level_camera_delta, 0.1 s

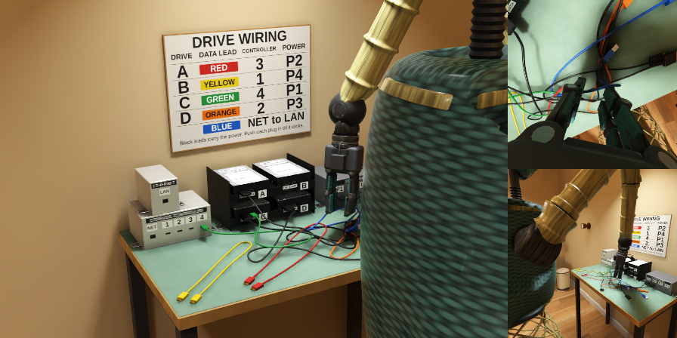R 191 530 1362, -7 99 -13, 89 0 -46, 33. Base. Camera 619, -1 30 95, 100 3 0

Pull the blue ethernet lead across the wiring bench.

R510501498501486499500 B500500500
